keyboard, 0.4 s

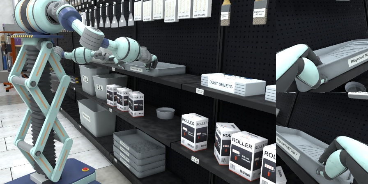R 70 194 1607, 4 82 57, 48 -52 71, 2, tips 15 37 124, 21 55 126, 4 53 124, -11 55 119. L -92 214 1887, 59 75 -30, -81 53 -26, 0, tips 15 -36 124, 21 -54 125, 5 -48 122, -13 -49 121. Camera 1008, 0 21 98, 100 0 0

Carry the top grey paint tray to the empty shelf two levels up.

R> f1 x1 thumb 4 -37 19 index 2 28 15 middle 0 0 -2 ring 0 1 0 L> w1 j1 thumb 1 38 20 index 2 -23 11 middle 0 -9 5 ring 0 0 -1
